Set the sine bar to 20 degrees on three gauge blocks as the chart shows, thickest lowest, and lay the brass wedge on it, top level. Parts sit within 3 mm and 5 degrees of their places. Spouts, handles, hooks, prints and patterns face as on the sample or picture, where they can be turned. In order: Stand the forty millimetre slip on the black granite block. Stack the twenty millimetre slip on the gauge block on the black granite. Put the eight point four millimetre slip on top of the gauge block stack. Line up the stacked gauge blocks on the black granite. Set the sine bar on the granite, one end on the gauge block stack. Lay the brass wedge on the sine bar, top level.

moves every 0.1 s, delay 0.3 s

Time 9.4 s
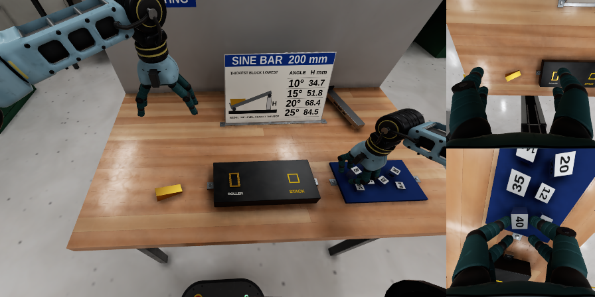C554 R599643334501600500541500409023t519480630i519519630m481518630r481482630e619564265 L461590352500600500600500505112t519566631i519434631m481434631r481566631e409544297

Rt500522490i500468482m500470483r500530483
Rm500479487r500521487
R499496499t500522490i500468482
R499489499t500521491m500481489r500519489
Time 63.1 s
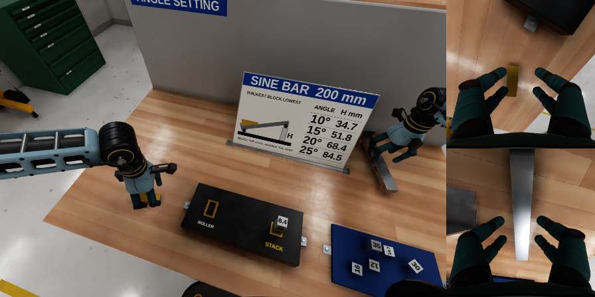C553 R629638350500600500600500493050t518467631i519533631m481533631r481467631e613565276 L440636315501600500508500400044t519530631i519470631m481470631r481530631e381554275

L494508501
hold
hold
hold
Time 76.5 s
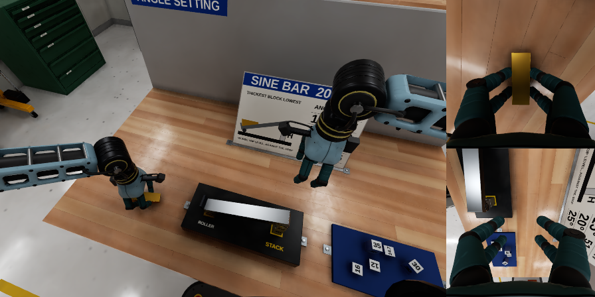C554 R546604314500600500529500596050t518467631i519533631m481533631r481467631e613550279 L435649317500600500505500400022t519519630i519481631m481481631r481520631e382559274

L548465488500510491500e507490511
L556470487500512488500e511493515
L558473487499513487500e513496517
L559474486498513486500e516497519
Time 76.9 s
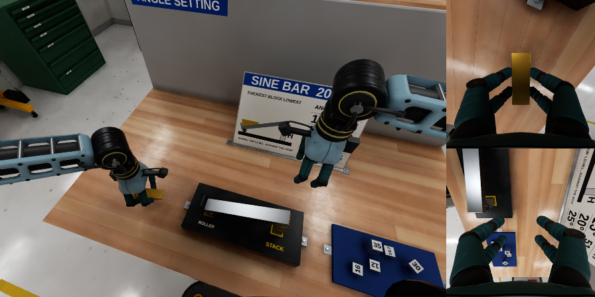C553 R546604314500600500529500596050t518467631i519533631m481533631r481467631e613550279 L447636314506600500499500400022t519519630i519481631m481481631r481520631e383555276

L559474486498513486500e520499521
L559476486497513487500e523500523
L558479486497512488500e527503524
L552489487498509490500e527505522
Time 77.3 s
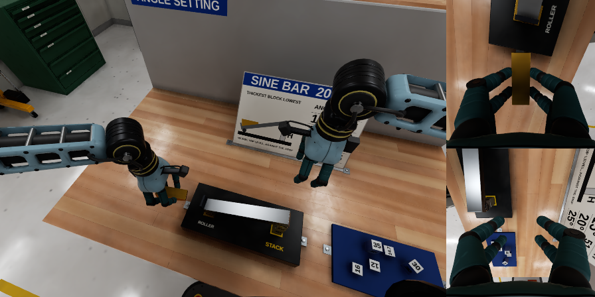C554 R546604314500600500529500596050t518467631i519533631m481533631r481467631e613550279 L468627310521598497483500401022t519519630i519481631m481481631r481520631e388554282

L543500489e525507519
L528509492e520507514
L516512495500501498500
hold
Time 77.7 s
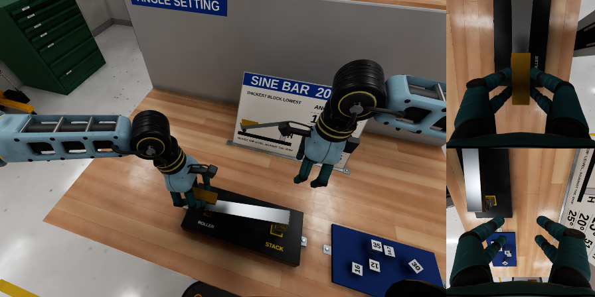C554 R545604314500600500529500596050t518467631i519533631m481533631r481467631e613550279 L487623305531594491471500404022t519519630i519481631m481481631r481520631e397555291

L501503498
R499499499 L499500499
hold
hold
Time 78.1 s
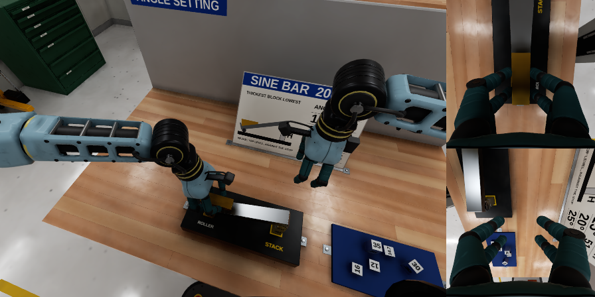C554 R546604314500600500529500596050t518467631i519533631m481533631r481467631e613550278 L491626304533594490471500404022t519519630i519481631m481481631r481520631e400557293

L499501499
L498503500
L498505499500500501500
L499506499
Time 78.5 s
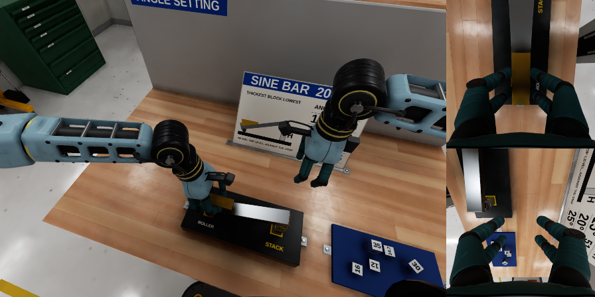C554 R546604315500600500529500596050t518467631i519533631m481533631r481467631e613550279 L491626305533594490471501404022t519519630i519481631m481481631r481520631e400557293

L501506498
L501504498
hold
hold
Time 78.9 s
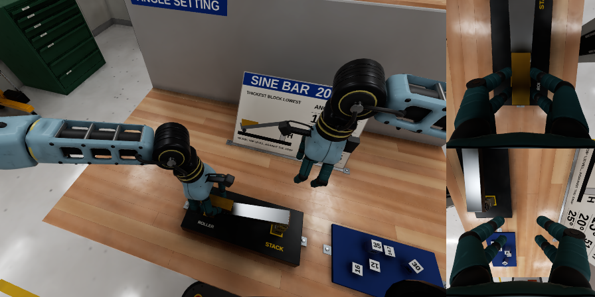C554 R546604315500600500529500596050t518467631i519533631m481533631r481467631e613550279 L491629305532594490471500404022t519519630i519481631m481481631r481520631e401558293

hold
Rt500490500i500510500m500510500r500490500 L500500499t500493498i500511496m500511496r500488496
L500500499500501500500t500501500i500501500m500501500r500501500
Rr500491500 Lt500502500i500498500m500498500r500502500
Ri500504500 Lt500504500i500496500m500496500r500504500
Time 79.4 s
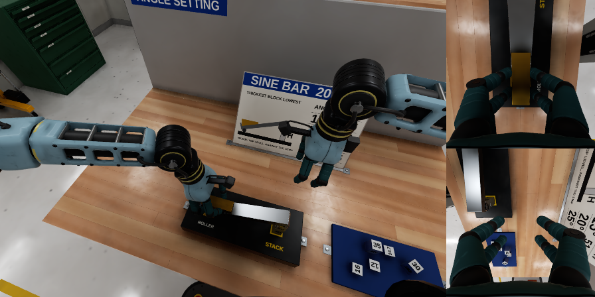C554 R546604315500600500529500596054t518465631i519535631m481535631r481466631e613550279 L491630305532594490471500404023t519520630i519481631m481481631r481520631e401558293

Lt500510500i500489500m500488500r500510500
Lt500523500i500477500m500477500r500522500
Lt500518500i500481500m500480500r500519500
Lt500511500m500487500r500512500
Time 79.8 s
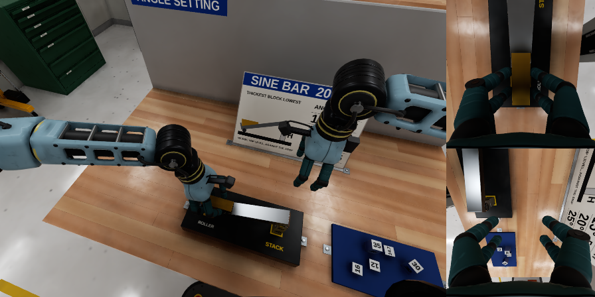C553 R546604315500600500529500596069t518457631i519542631m481542631r481458631e613550279 L491630305532594490470500405029t519523631i519478631m481478631r481523631e401558293

hold
hold
L499496499
L498491499
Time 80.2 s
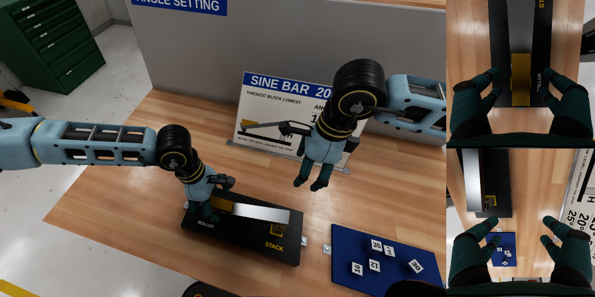C553 R546604315500600500529500596069t518457631i519543631m481543631r481457631e613550279 L491630305532594490470500405069t519543631i519458631m481457632r481542631e401558293

L498482499501500502500
L498472499502500506500
L499464499503500510500
L501460499504500515500
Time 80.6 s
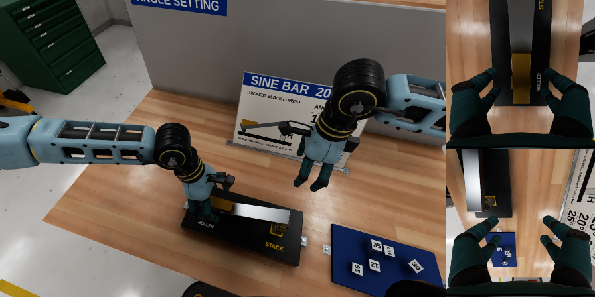C554 R546604315500600500529500596069t518457631i519543631m481543631r481457631e613550279 L491626305531595490470500405069t519543631i519457631m481457632r481542631e401557293

L502460498505500518500
L503461498506500519500e534464512
L503466498505500516500
L502474498503500511500
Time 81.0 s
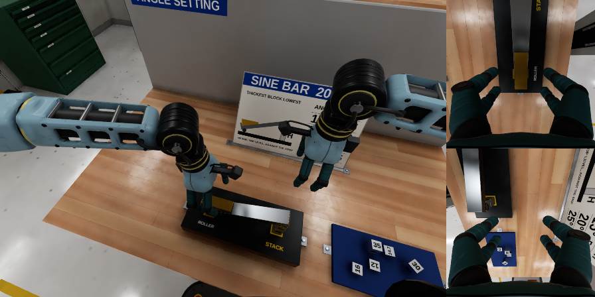C553 R546604315500600500529500596069t518457631i519543631m481543631r481457631e613550279 L491612305513599496470500405069t519543631i519457631m481457632r481542631e407547297

L500484498
L499492499501500502500
hold
hold
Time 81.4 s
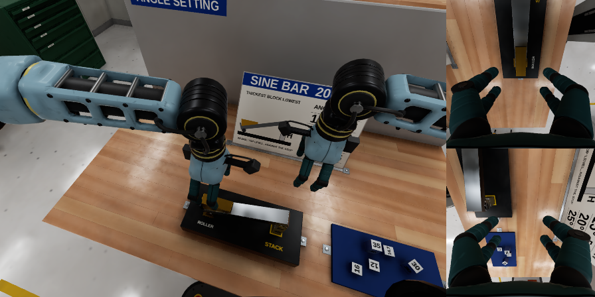C553 R545604315500600500529500596069t518457631i519543631m481543631r481457631e613550279 L491603305500600499470500405069t519543631i519457631m481457632r481542631e415539299

hold
hold
hold
hold
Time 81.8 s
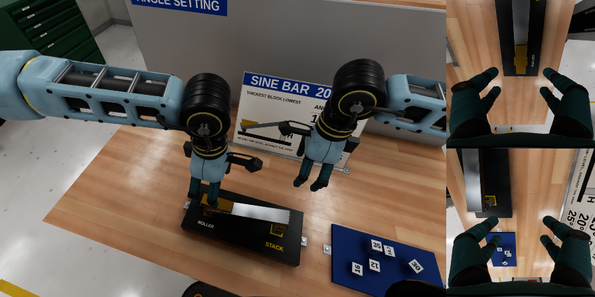C554 R546604315500600500529500596069t518457631i519543631m481543631r481457631e613550279 L491603305500600500470500405069t519543631i519457631m481457632r481542631e415538299

hold
hold
hold
hold
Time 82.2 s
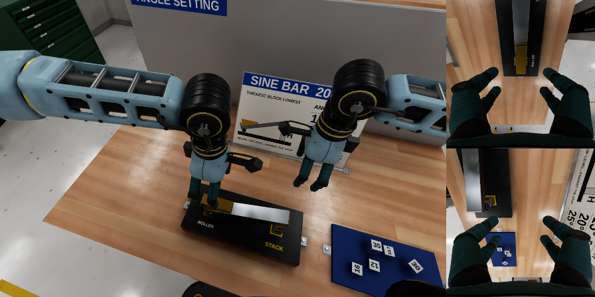C553 R546604315500600500529500596069t518457631i519543631m481543631r481457631e613550279 L491603305500600500470500405069t519543631i519457631m481457632r481542631e415538299

hold
hold
hold
hold
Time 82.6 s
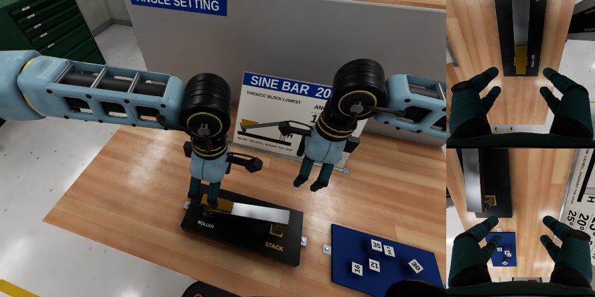C553 R546604315500600500529500596069t518457631i519543631m481543631r481457631e613550279 L491603305500600500470500405069t519543631i519457631m481457632r481542631e415538299

done
